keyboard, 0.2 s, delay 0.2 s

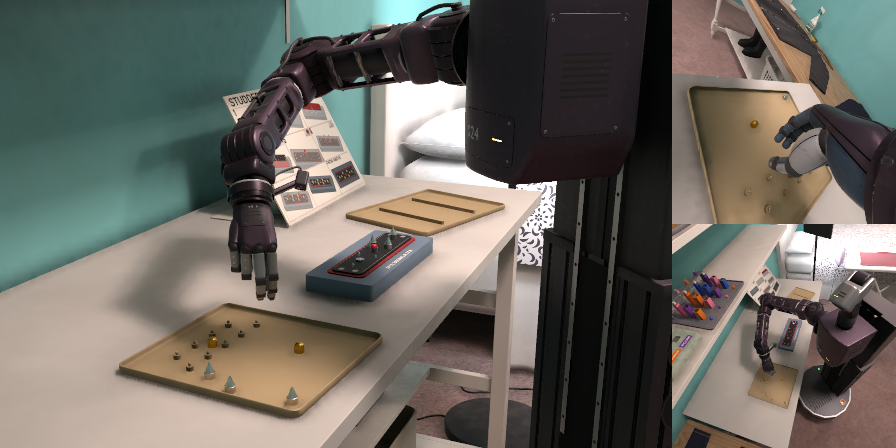R -99 396 1067, 1 100 1, 14 0 -99, 19, tips 12 23 105, 20 55 105, 5 55 105, -9 34 55, -18 33 50. Base. Camera 475, 0 27 96, 100 0 0

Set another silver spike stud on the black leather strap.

> a20 f4 s40 middle 0 1 0
